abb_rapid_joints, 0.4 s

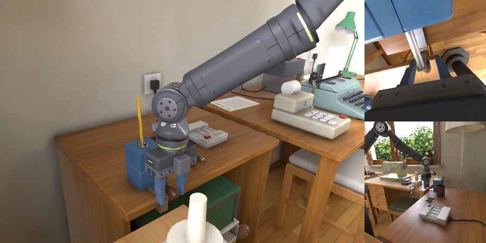R joints -34 60 66 0 54 33, 564 360 774, 0 0 -100, 1 -100 0, 48. Camera 164 693 1169, 69 -62 -38, -65 -76 4
MoveAbsJ [-33.6,59.8,66.4,-0.2,54.0,33.2], vmax, fine, tool0;
g_MoveTo 48.4;

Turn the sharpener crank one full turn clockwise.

MoveAbsJ [-33.5,60.1,66.4,-0.1,53.5,33.2], vmax, fine, tool0;
g_MoveTo 22.4;
